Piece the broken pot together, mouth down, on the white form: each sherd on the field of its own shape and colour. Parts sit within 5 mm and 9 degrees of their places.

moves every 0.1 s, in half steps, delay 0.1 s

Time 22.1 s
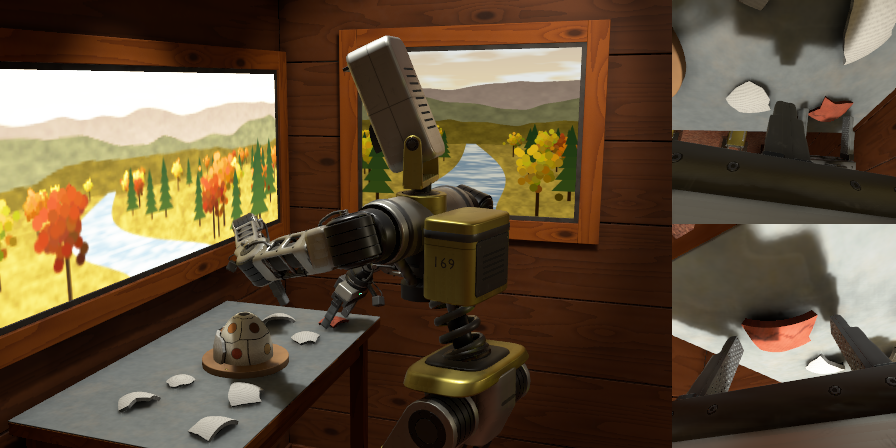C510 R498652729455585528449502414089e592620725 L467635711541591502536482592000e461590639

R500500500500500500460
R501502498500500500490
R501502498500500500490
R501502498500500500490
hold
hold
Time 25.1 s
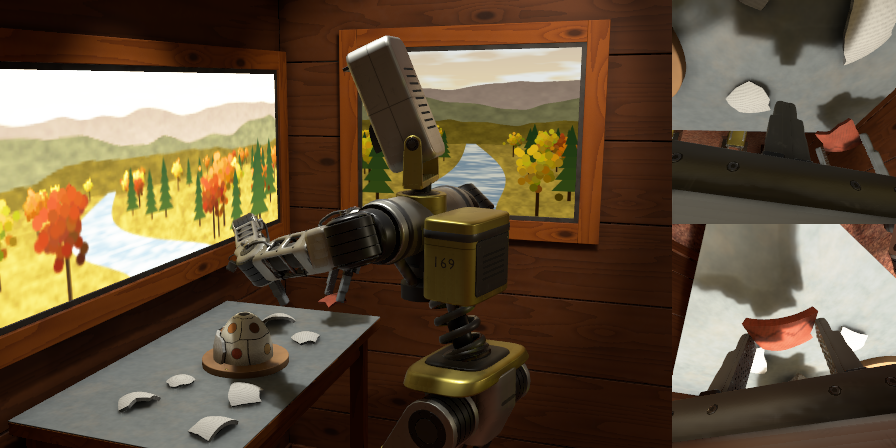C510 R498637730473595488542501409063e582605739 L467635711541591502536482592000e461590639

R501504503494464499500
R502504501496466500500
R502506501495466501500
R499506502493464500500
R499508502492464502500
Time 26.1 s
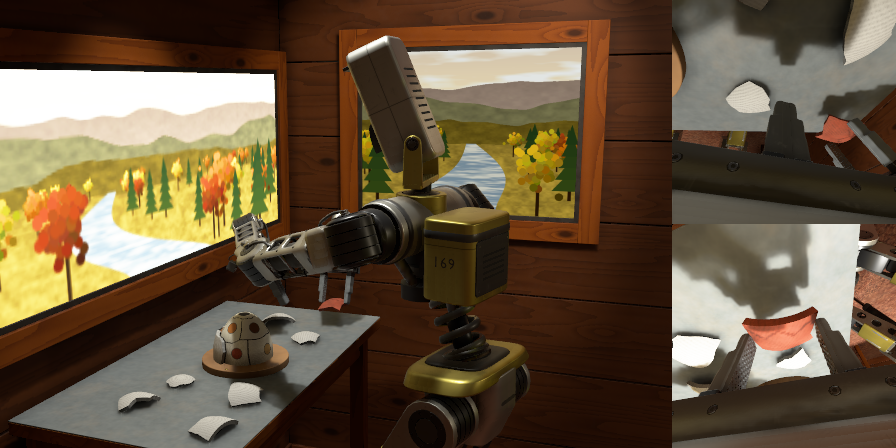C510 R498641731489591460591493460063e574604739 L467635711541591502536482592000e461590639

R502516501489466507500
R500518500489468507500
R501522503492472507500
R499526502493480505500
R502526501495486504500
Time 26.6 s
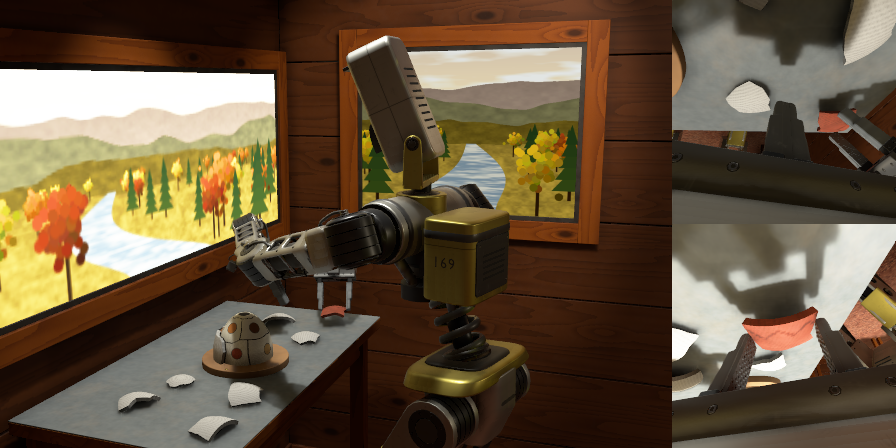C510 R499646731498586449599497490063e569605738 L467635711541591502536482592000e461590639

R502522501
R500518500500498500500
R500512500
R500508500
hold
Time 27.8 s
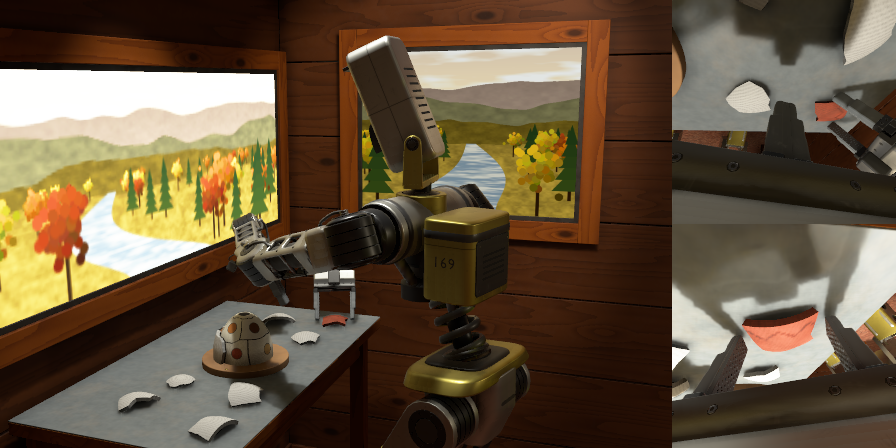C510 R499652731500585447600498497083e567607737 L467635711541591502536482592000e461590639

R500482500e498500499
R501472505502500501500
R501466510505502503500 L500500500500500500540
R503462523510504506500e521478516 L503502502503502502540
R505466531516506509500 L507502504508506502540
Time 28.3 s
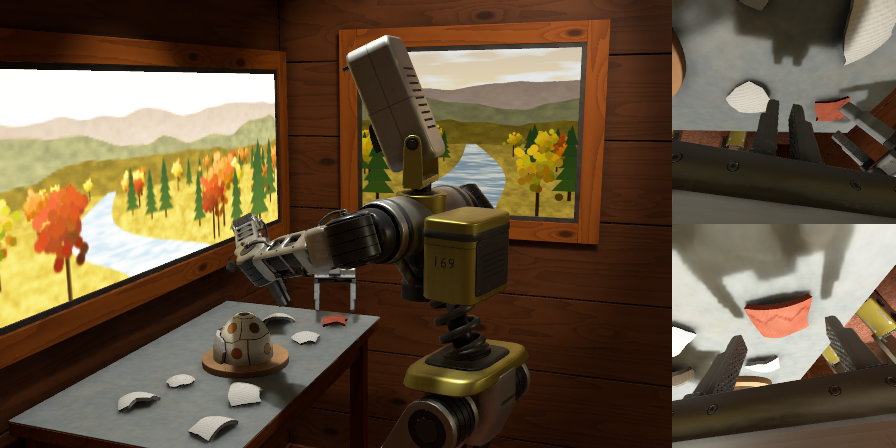C510 R499646733498586450600500496083e568605738 L467635711541591503536481591028e461590639

R507472541523508513500 L512502507511510504540
R508478551526508515500 L517502510517514507532
R509482553529508514500 L521504512520520509500
R509482553529510514500 L523506513522522510500
R510480554528510516500 L526504515524522511500
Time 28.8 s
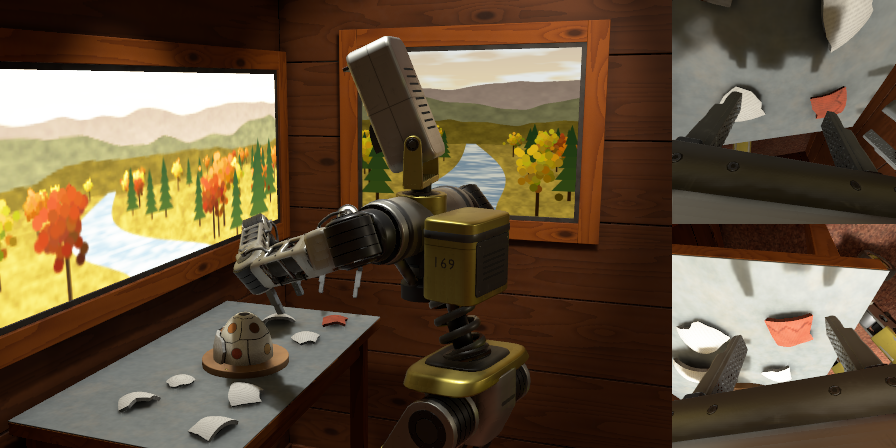C510 R501639746483595472598514490083e577600742 L472636713536593511549471582084e459594637

R509480556530510517500 L526504515525522512500
R508482555530510515500 L524504514524522514500
R509480553529510514500 L524504514522522515500
R510478554528510516500 L526504515522522515500
R510480554528510516500 L525504517521522516500
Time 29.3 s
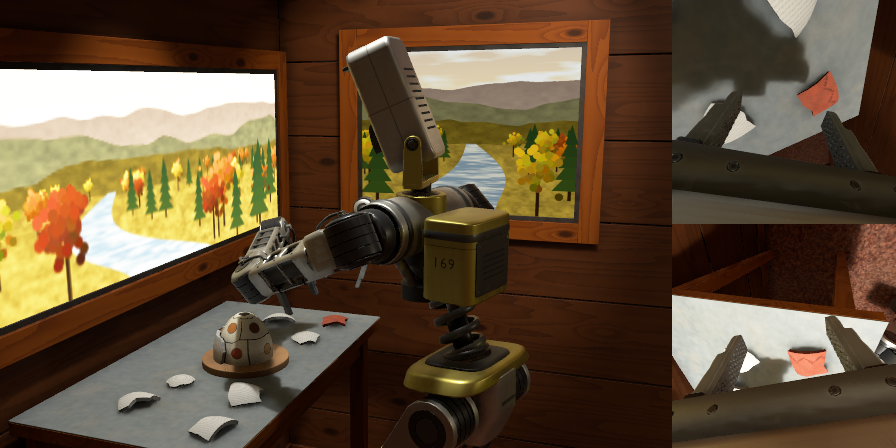C510 R504633761468595501594532487083e589595743 L479637717528593525569463562084e459598633

R510478554529510514500 L523504516521522516500
R510478554529510514500 L526504515521522516500
R509478549526508515500 L524504514520522518500
R508482539521506512500 L524504514519522520500
R505488528516506509500 L526502515519522520500
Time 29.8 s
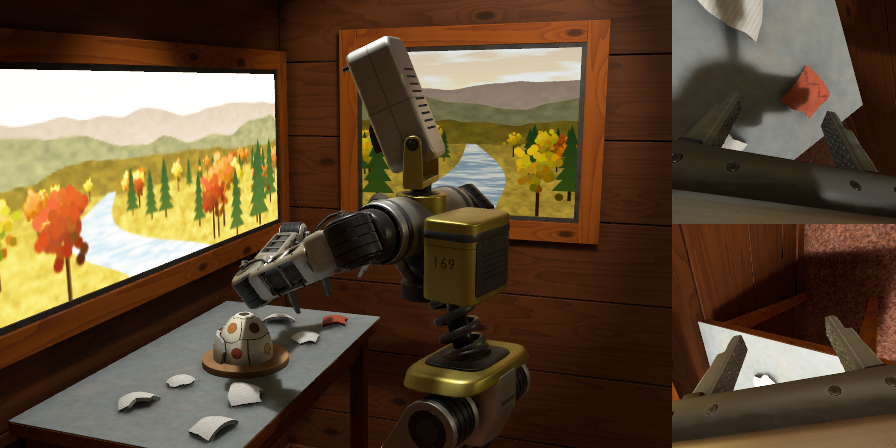C510 R506627775456585528587548490083e599591742 L486638722519591538586466538084e459600632

R503492518511504504500 L526502515519522520500
R502496508 L524504514518522522500
L524504514517520523500
L524502514517520523500
L524502514517520523500
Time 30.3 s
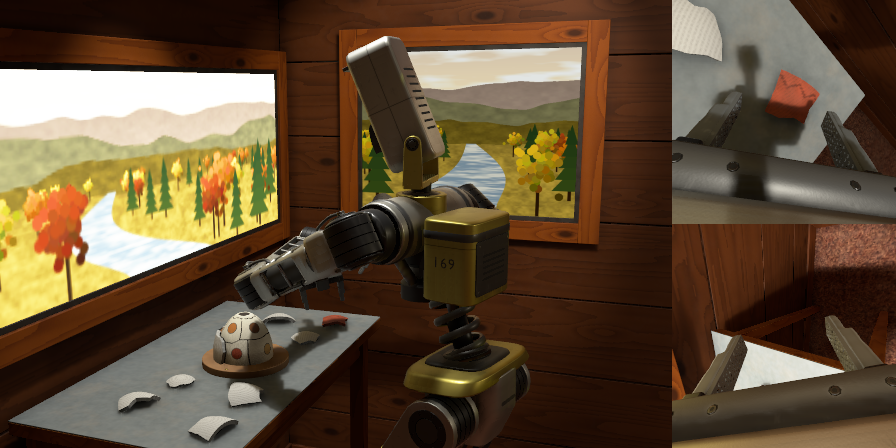C510 R507626779454582534586551491083e601590741 L493639726509586550597482514084e460601632

R500500500 L521502512514516520500
L519502511511514518500
L514500508508510514500
L509500505505506507500
L503500502502504504500
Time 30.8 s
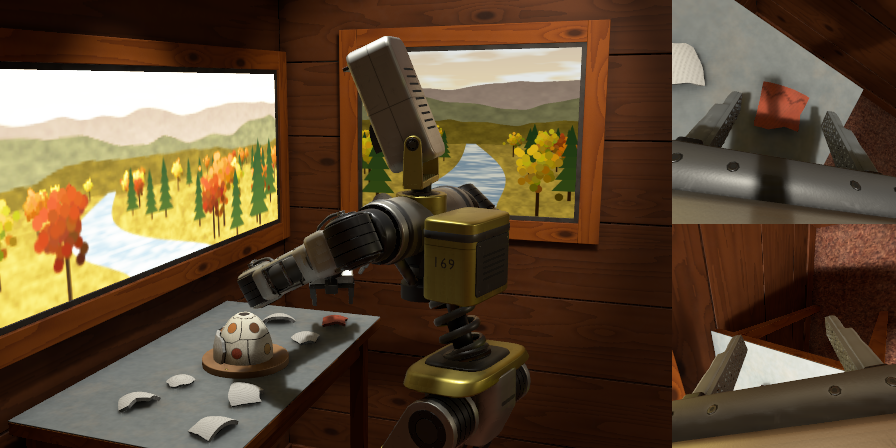C510 R507626779454582534586551491083e601590742 L498639728502581558600498500084e461601634

hold
hold
hold
L498512499
L500524500500498500500
L499536502
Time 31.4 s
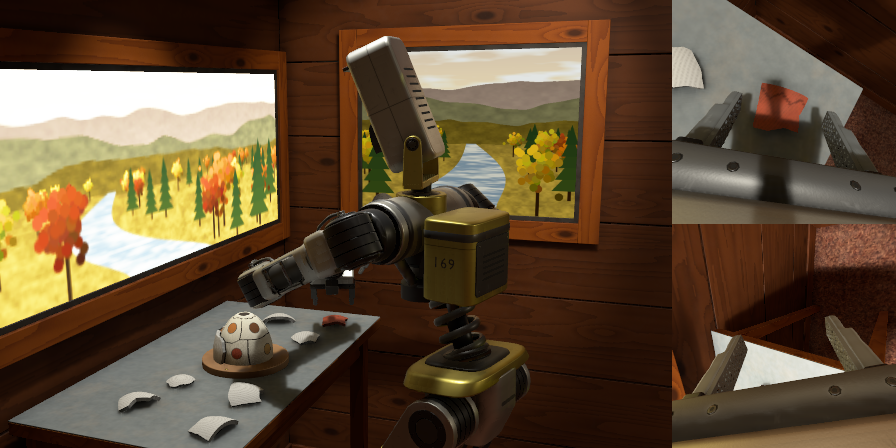C510 R507626779454582534586551491083e601590742 L498640728502581559600499498084e461602634

L501544503502498501500
L500542500
L500532500502498501500
L500520500
L500512500
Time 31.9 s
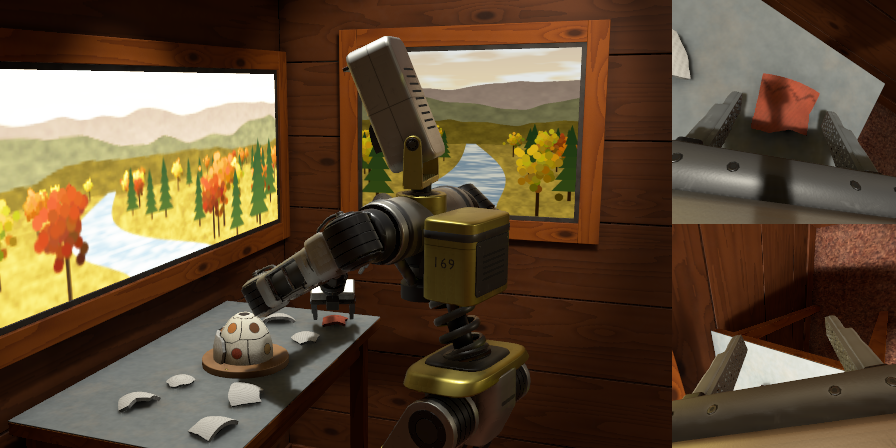C510 R507626779454582534586551491083e601590742 L498650729500580560600499500084e464606632

hold
hold
L500500500500500500460
L500500500500500500460
L500500500500500500460
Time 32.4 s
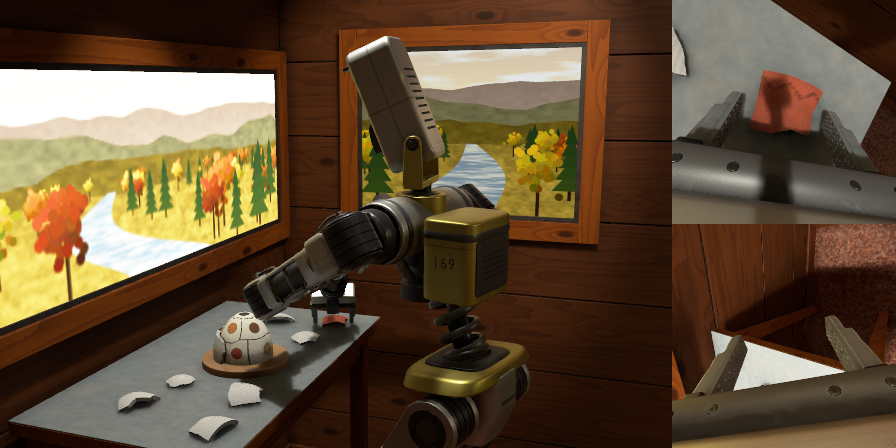C510 R507626779454582534586551491083e601590742 L498652729500580560600500500079e464607632

L500500500500500500490
L500500500500500500490
L500500500500500500490
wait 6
L500490500
L501480498
L499468497499498497500
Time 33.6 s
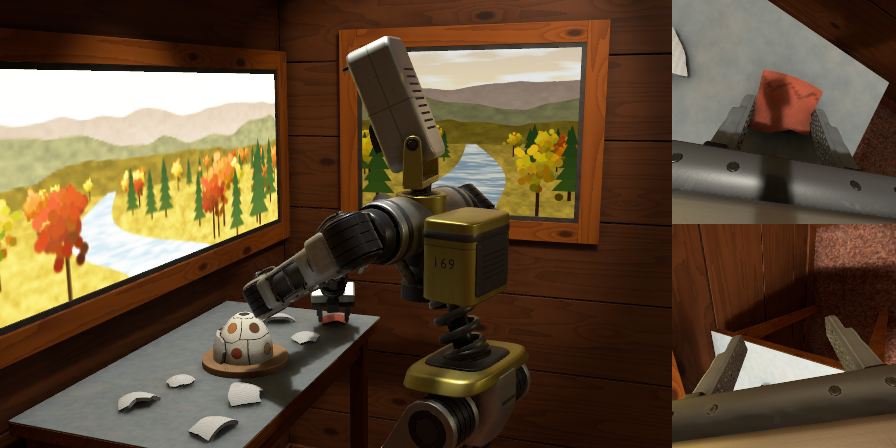C510 R507626779454582534586551491083e601590742 L498650729500580560600500500058e464607632

L499458497498494492500
L499450495496490486500
L498450492497486482500
L495452488496480479500
L495456485493478475500
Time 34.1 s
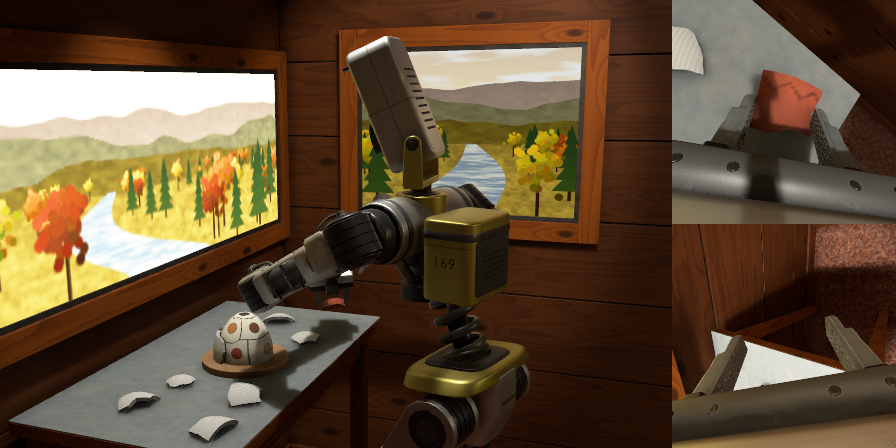C510 R507626779454582534586551491083e601590742 L497638727504581558599488510058e462603632

L492460482494476474500
L490462478495476472500
L490464473494476474500
L488466472494476474500
L487468470494476474500
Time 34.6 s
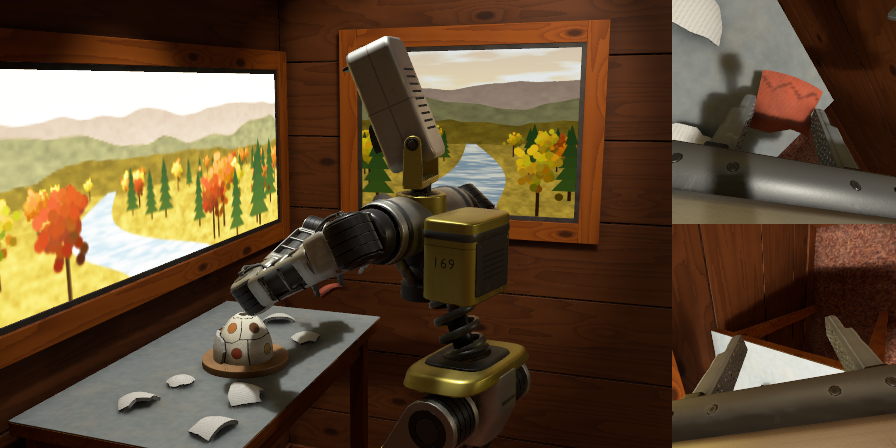C510 R507626779454582534586551491083e601590742 L495628722511582555589467531058e459603629

L485468466494476474500
L482470462493476475500
L482472460493476475500
L483472458494476474500
L480474454494474474500
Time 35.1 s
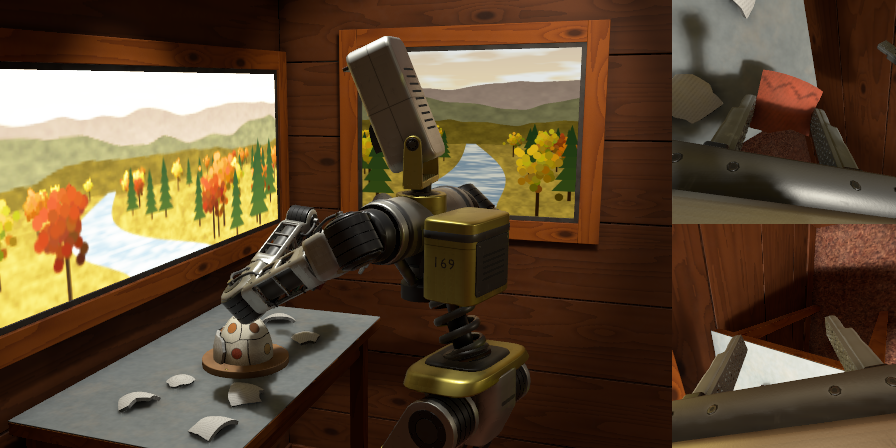C510 R507626779454582534586551491083e601590741 L490619711520581555567448554058e455605622

L477476452493474475500
L475478451493476475500
L476480449493476475500
L475482447493474475500e494516458
L474482446493474475500
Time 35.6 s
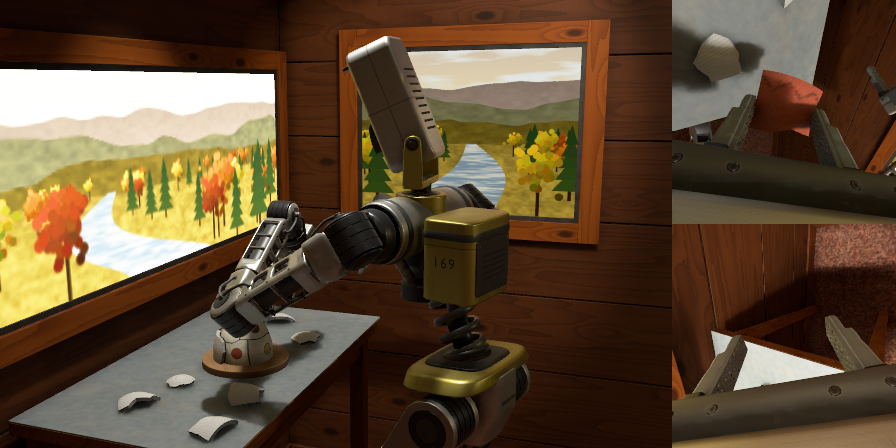C510 R507626779454582534586551491083e601590741 L484612697526579555537439570058e451608611

L471484442492474477500
L469488441492474477500
L469490441493474475500
L469492441493474475500
L469492438492474477500
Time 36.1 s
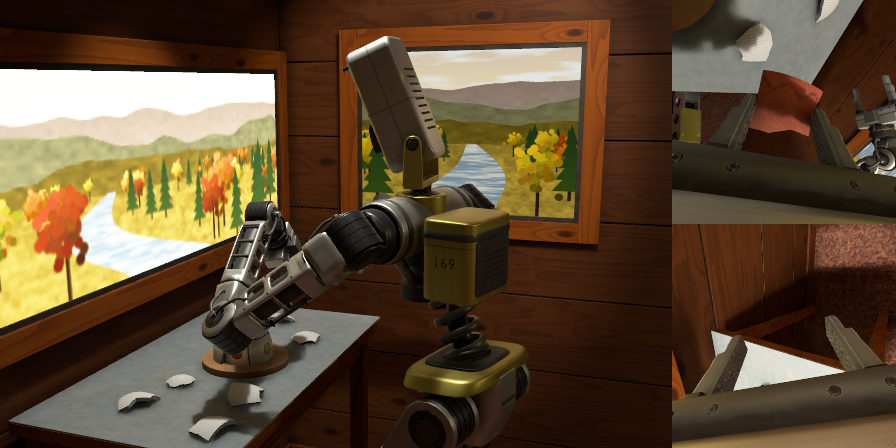C510 R507626779454582534586551491083e601590741 L476609681529576558503439579058e449612596

L469494438494474478500
L466498439494474478500
L466502439492472477500
L466502439493472475500e517504429
L466504439495474476500
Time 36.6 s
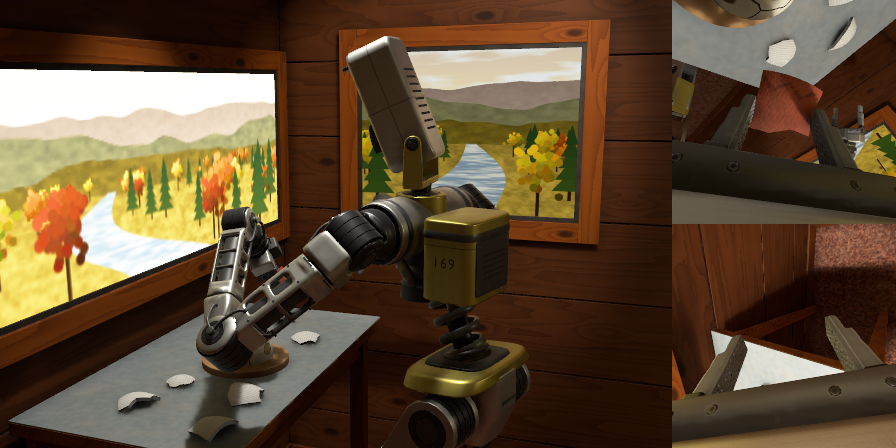C510 R507626779454582534586551491083e601590741 L466608663530573561469447579058e450613576

L467508442494474478500
L466512443491472479500
L466516446492472477500
L465520448492474477500
L466522451494474478500e534500448
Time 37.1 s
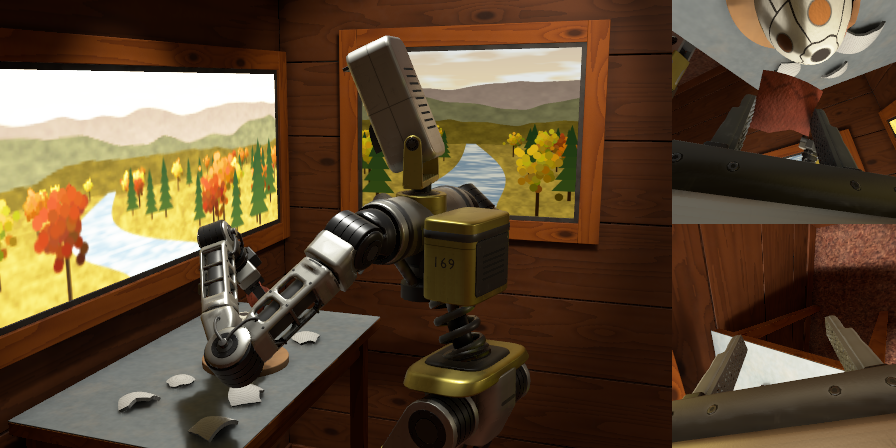C510 R507626779454582534586551491083e601590741 L457611647530571564439462570058e457612556

L469524454494472478500e537504456
L470530460492472477500
L471534467491472479500
L474538473491472479500
L477542480492472477500
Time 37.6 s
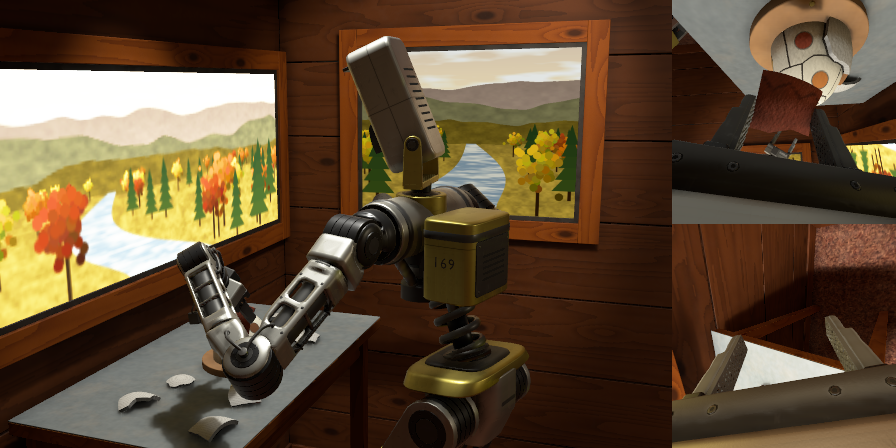C510 R507626779454582534586551491083e601590741 L448619636527569567417482552058e466613544

L479548488492472477500
L484554500491474479500
L489558512491474479500
L490556517493476480500
L495550518496480484500e513524517
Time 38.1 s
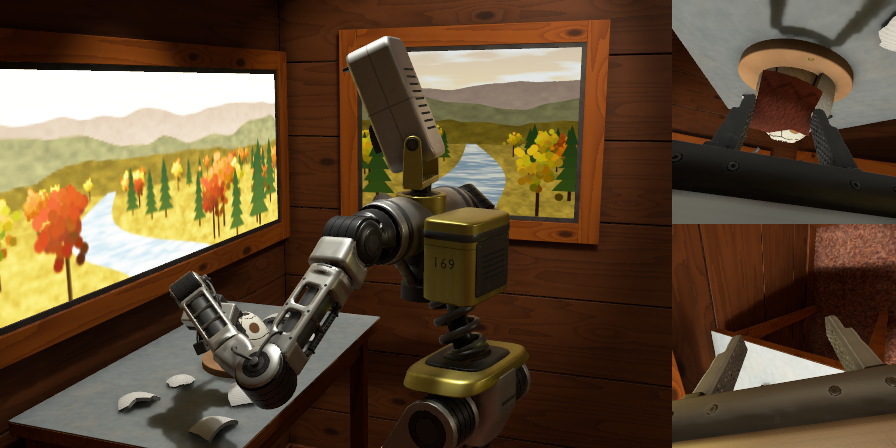C510 R507626779454582534586551491083e601590741 L444633636524569569405504529058e472616543

L496536516497486489500e512520516
L498524512497490494500
L499510506
hold
hold
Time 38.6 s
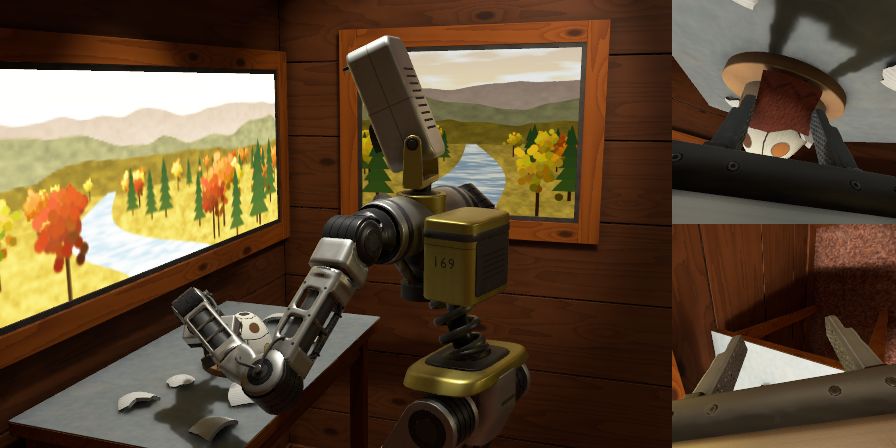C510 R507626779454582534586551491083e601590741 L443641639523569569403512519058e474620546

L501500505500498500500
L503502511501496498500
L503504518501496498500
L504504521500494500500
L504504521
L504502516500498500500
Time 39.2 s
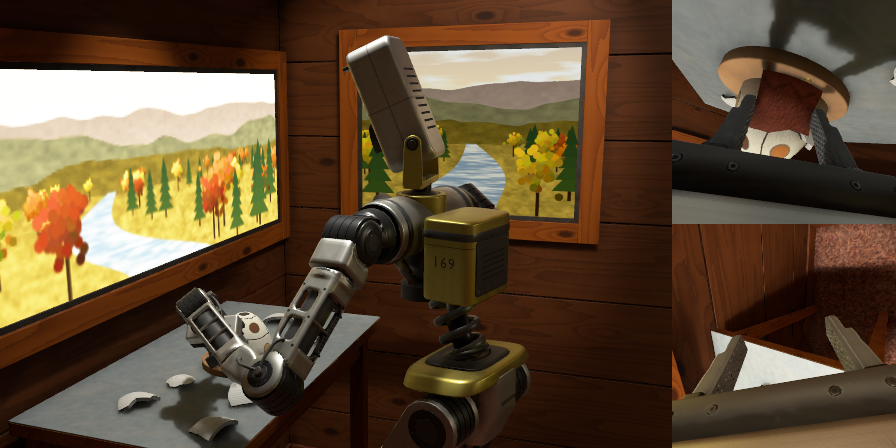C510 R507626779455582534586551491083e601590741 L444642642521568570402513516058e474621548

L504502509
L501502505
hold
L499500502500500500514
hold
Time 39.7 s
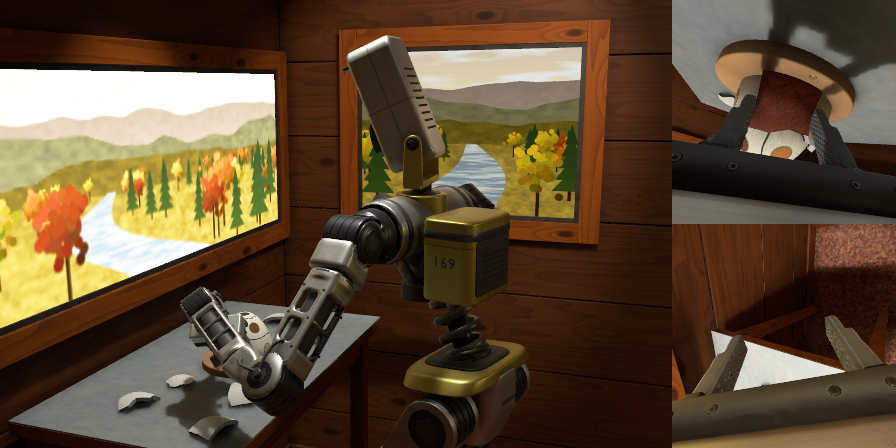C510 R507626779454582534586551491083e601590741 L444642645520568570402513515058e474622549

hold
hold
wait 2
L500496493
L496490486
L491480479
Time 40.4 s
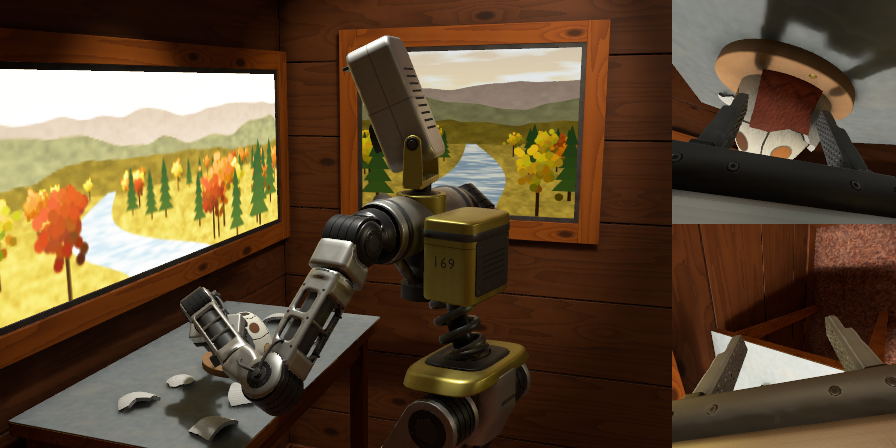C510 R507626779454582534586551491083e601590741 L444642644520568570402513515072e474622549

L487468479502500501538
L480452491504498500500
L476440509505498499500
L472432532505498499500
L471428555507500500500
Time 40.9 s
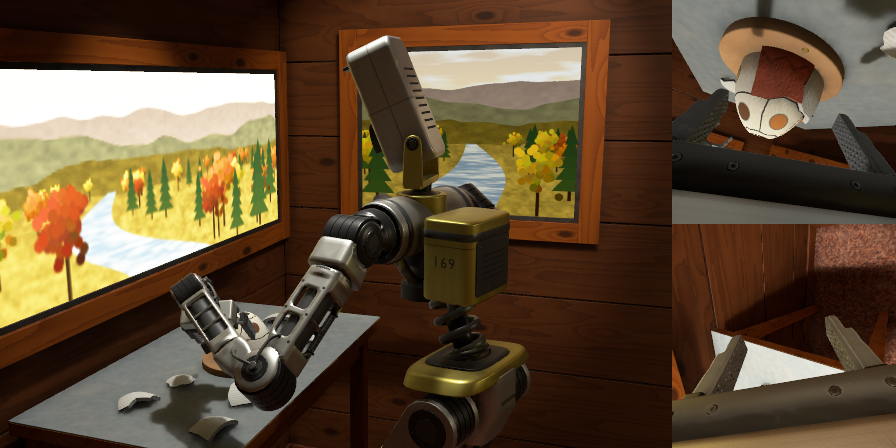C510 R507626779454582534586551491083e601590741 L440631642519566572402513514110e470618548

L473432572508502498500
L477442581508506498500e446496587
L482454589507510500500e453496595
L487466594504514500500e459492599
L493484597503518502500
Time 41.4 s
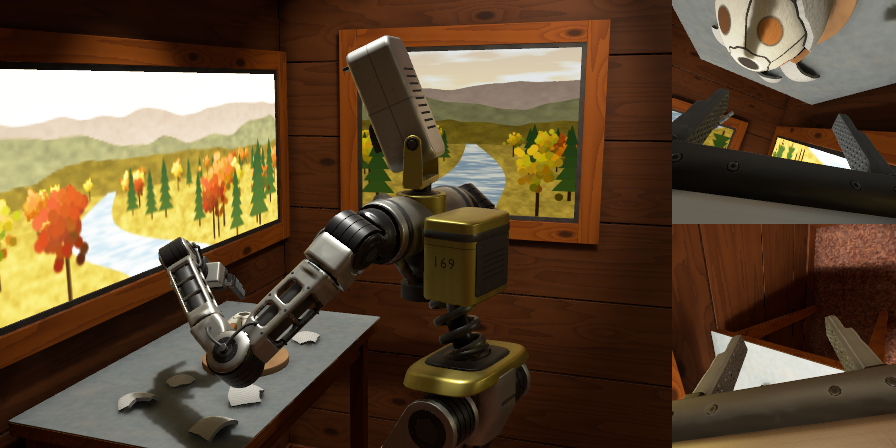C510 R507626779455582534586551491083e601590741 L433614662523561575403513520110e455616568

L498500600502520504500
L504516597501522505500
L508528595499526506500
L511544589498528508500
L514556584497528510500
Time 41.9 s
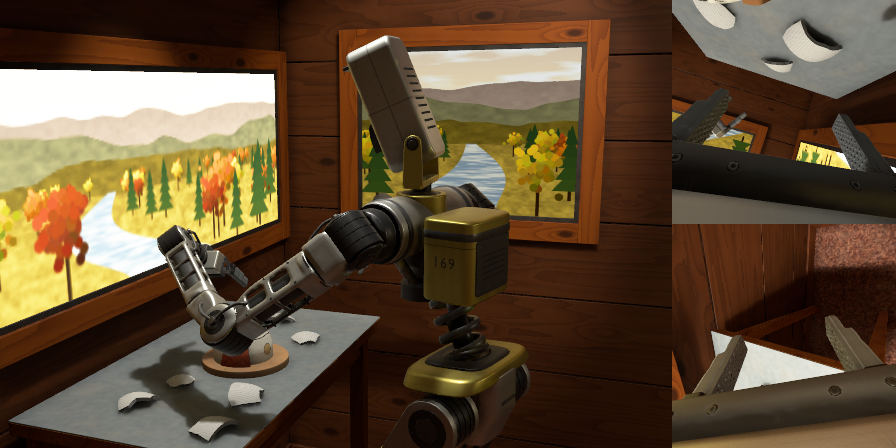C510 R507626779455582534586551491083e601590741 L433615688537562569409510540110e449611596

L516566576495526513500
L516572569495526513500
L513572558495522513500
L511564545496518511500
L508548530497514510500
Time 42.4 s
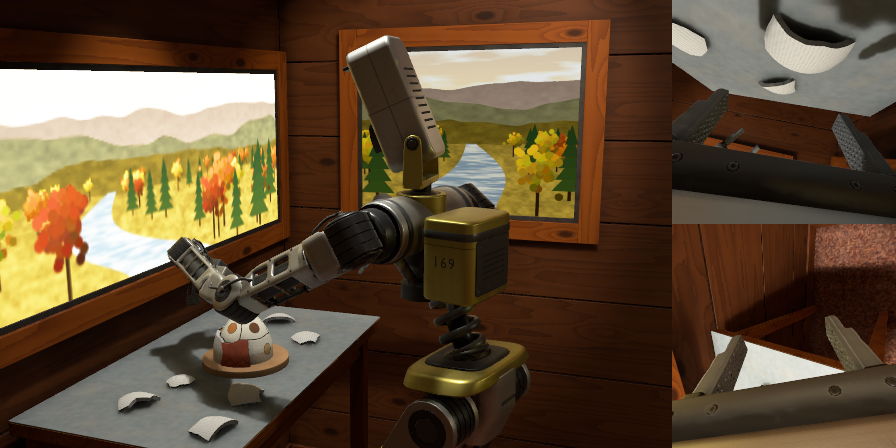C510 R507626779455582534586551491083e601590741 L437632709546569555421504562110e451603619

L503532518497508505500
L502516508
L501504503499500502500
hold
hold
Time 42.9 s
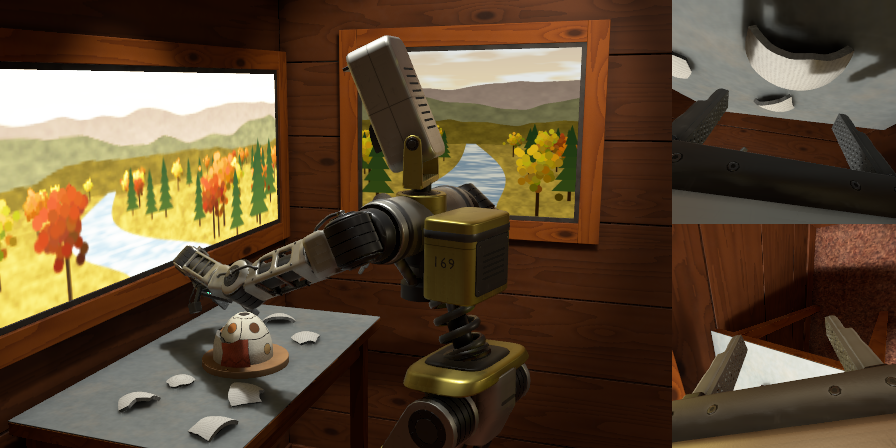C510 R507626779454582534586551491083e601590741 L439640714547573550426502567110e454599627

L498510499
L498520499
L500530500503500499500
L502536501
L500536500
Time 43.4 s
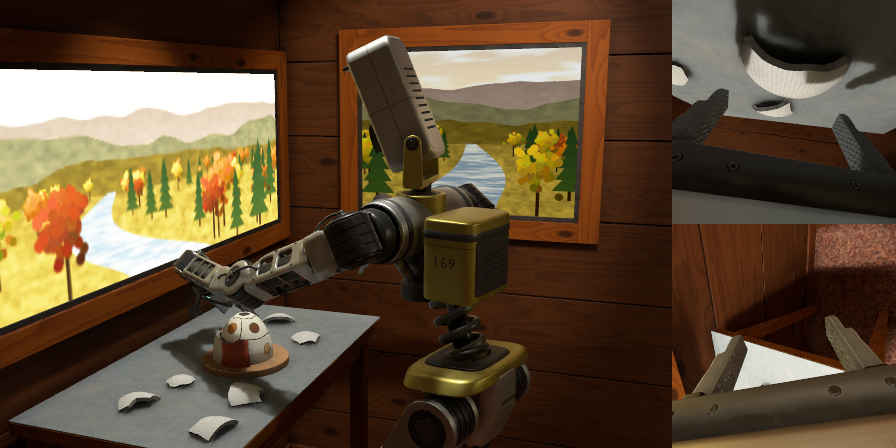C510 R507626779454582534586551491083e601590741 L438644714547572551426501567110e455600627

L500528500
L500522500
L500518500
L497512501
L498508499
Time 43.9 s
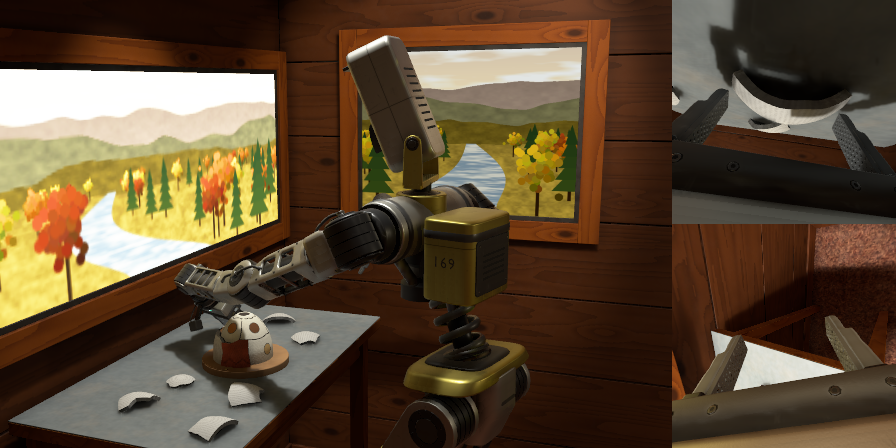C510 R507626779454582534586551491083e601590741 L439651714547572551426501567110e457600630

L500502500
hold
L500500500500502500460
L500500500500502500460
L500500500500500500460
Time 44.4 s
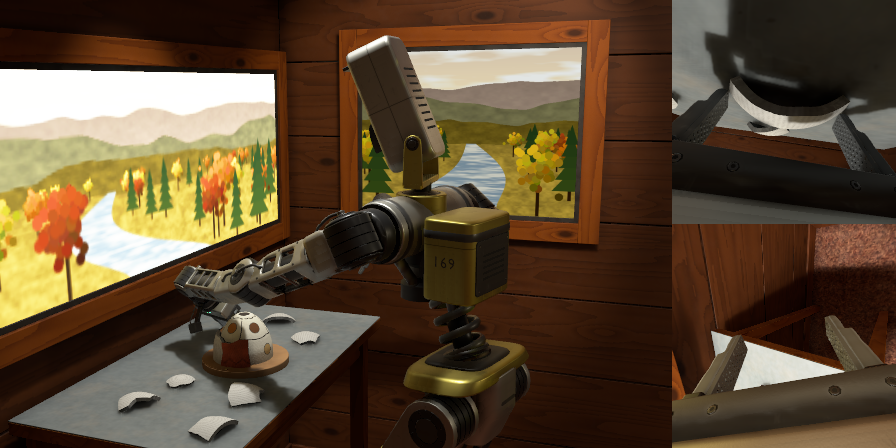C510 R507626779454582534586551491083e601590741 L438652714547572551426501568108e457599631

L500500500500500500490
L500500500500500500490
L500500500500500500490
hold
hold
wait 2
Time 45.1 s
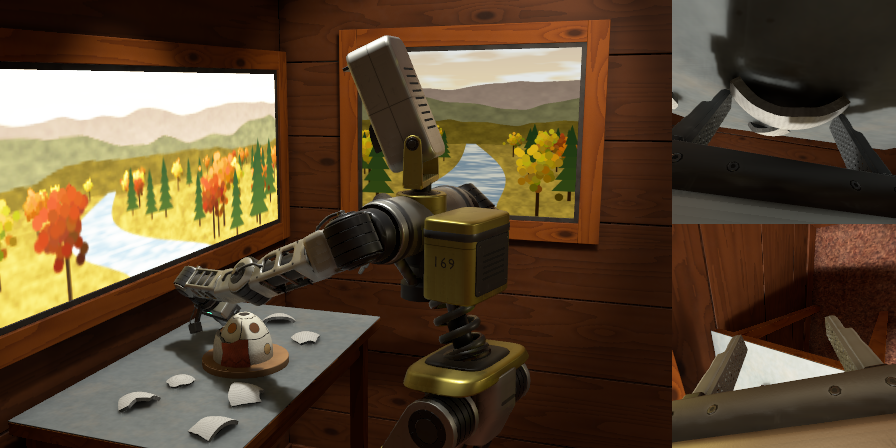C510 R507626779454582534586551491083e601590741 L438652714547572551426501568104e457598631

L500490500
L500478500499500502500
L503464499501502505500
L506454494502504508500
L513446489504506514500e490528462
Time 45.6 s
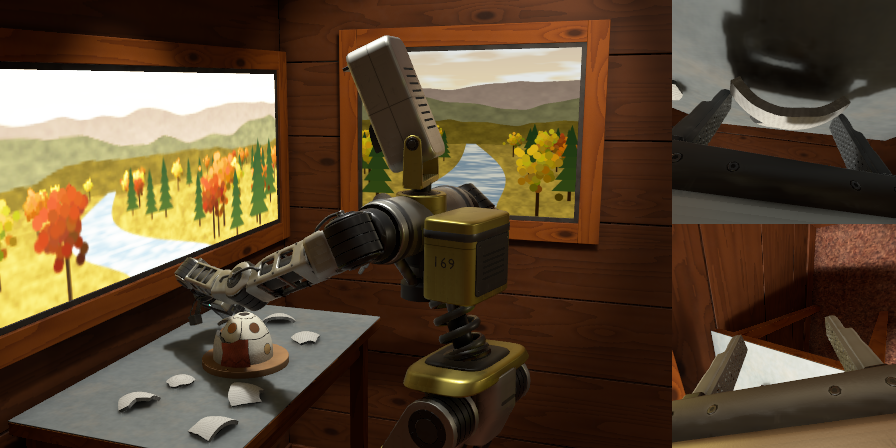C510 R507626779454582534586551491083e601590741 L439647713546573551427498568104e456600628

L520442486505510519500e489526459
L527446481506512526500
L532450477505514531500
L535454472505516531500
L536458470505518531500
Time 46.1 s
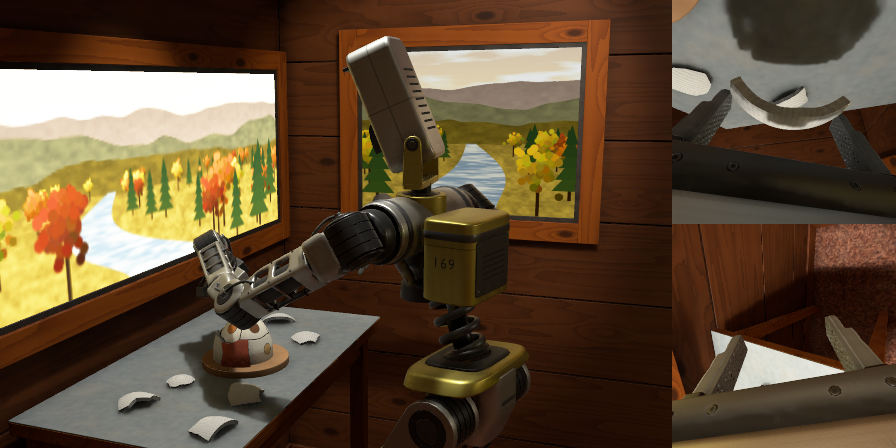C510 R507626779454582534586551491083e601590742 L445632708532580550437479575104e452606616

L537462468504518533500
L539468465503518532500
L539474460501518531500
L538478457498518531500
L538480457498520531500
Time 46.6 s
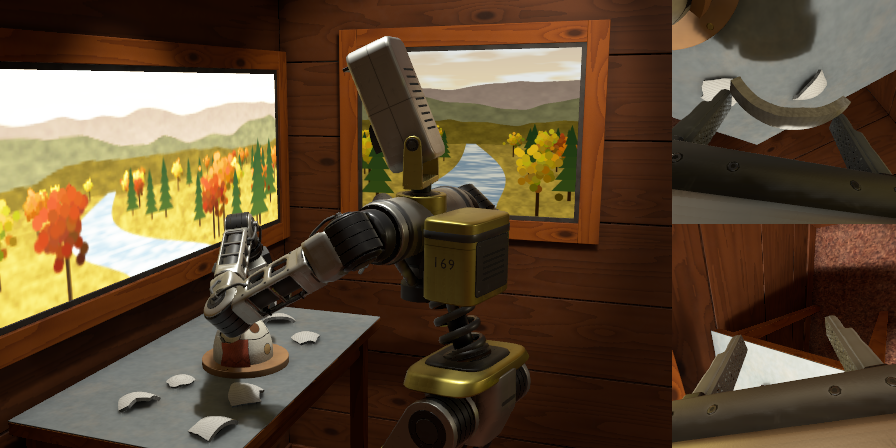C510 R507626779454582534586551491083e601590742 L455624699517586549457462582104e448607607

L537484456498520531500
L536492454496518530500
L534496453494518531500
L531498453492520530500
L527502453492520530500
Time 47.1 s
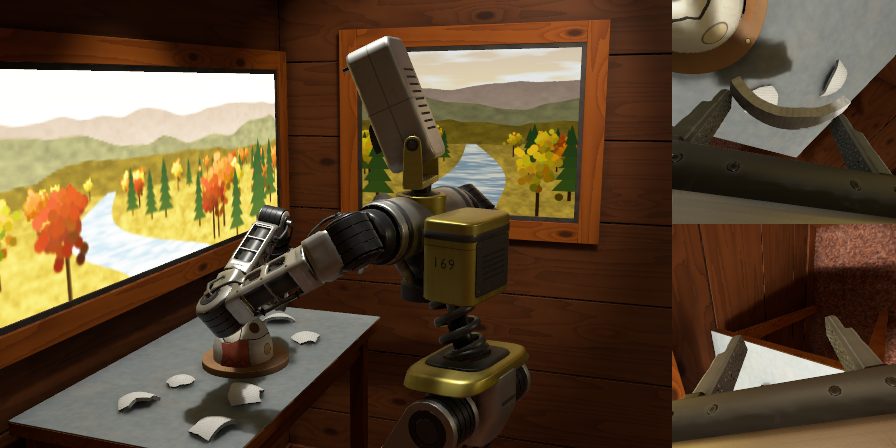C510 R507626779454582534586551491083e601590742 L465621685496590544488456589104e446605601

L525508452492518530500
L523514451490518529500e490486485
L519518451489520528500e481468485
L513522452489520528500e478458485
L509526452487518527500e482466487
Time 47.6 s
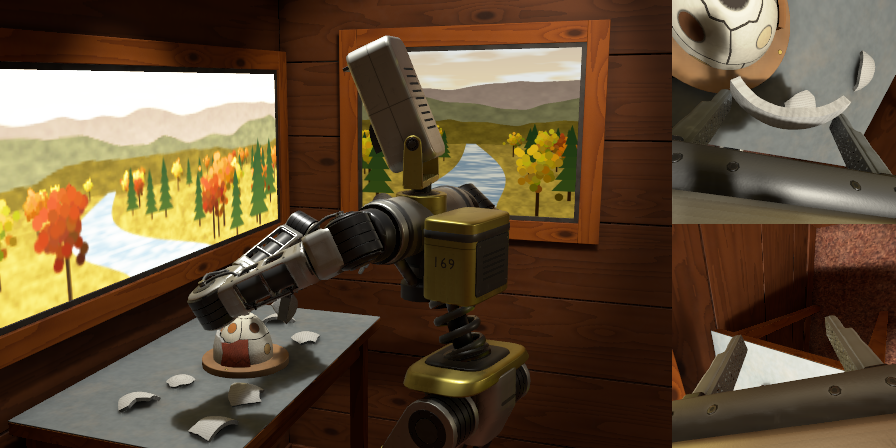C510 R507626779454582534586551491083e601590741 L471623673480590539514463592104e443601597

L504530454486518529500e483464493
L498534455484518528500e482460495
L491538456482518527500e489468496
L485544457482518527500e490472497
L479548460483516525500e495478497
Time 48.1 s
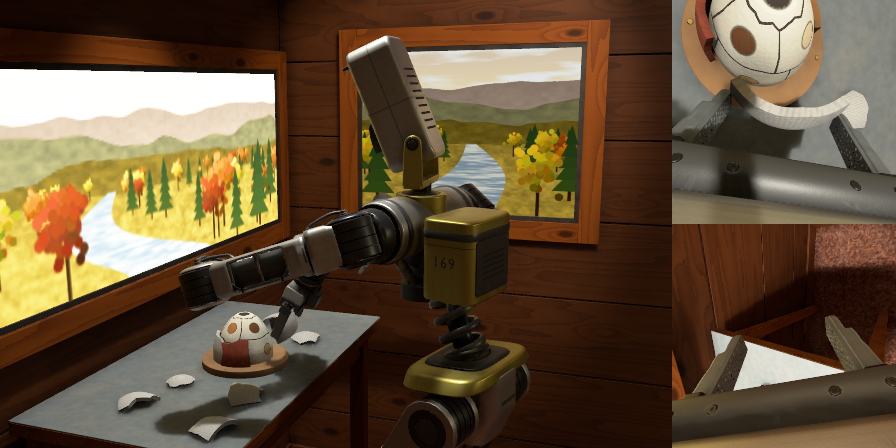C510 R507626779454582534586551491083e601590741 L471634659460586531540486590104e438591595

L478544466483514522500e496482502
L477538471485512519500e495480504
L483528481489510515500e496488502
L489518487493506508500
L495510493496502502500
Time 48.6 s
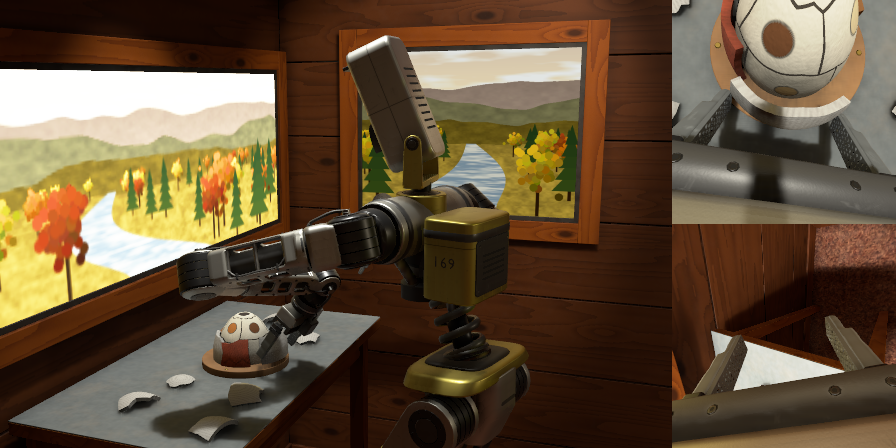C510 R507626779454582534586551491083e601590741 L466644652449582526551505586104e437586595

L498502499499500502500
hold
hold
L496500502
L490502506500498500500
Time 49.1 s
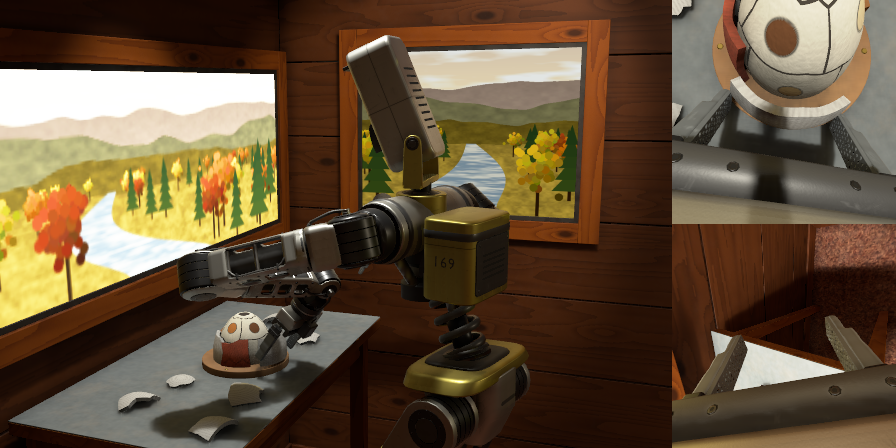C510 R507626779454582534586551491083e601589741 L465645651447581525552507585104e437586595

L483504509500496500500
L481504512502496501500
L484502512
L488502509
L491500504
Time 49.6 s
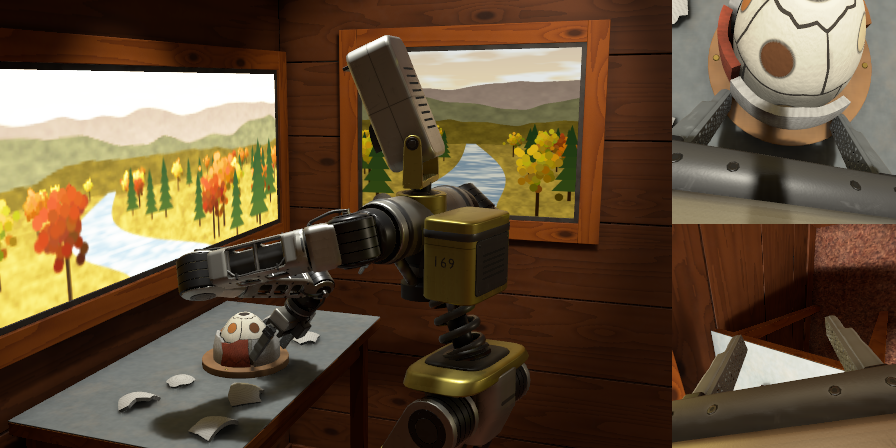C510 R507626779454582534586551491083e601589741 L461646654447581525550507586104e437586594

L495500501
hold
L499500502500500500510
hold
hold
